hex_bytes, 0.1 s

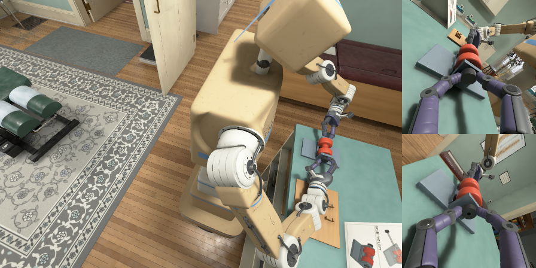R 559 745 376, 55 13 83, 54 -81 -23, 21, tips 0 -19 145, 0 19 145. L 616 745 505, -52 16 -84, -69 -67 29, 21, tips 0 19 145, 0 -19 146. Base. Camera 1656, 2 82 57, 100 -2 0

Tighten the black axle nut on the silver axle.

800800800800800800F3B800800800800800800800800800800800800F2E800800800800800800800800800
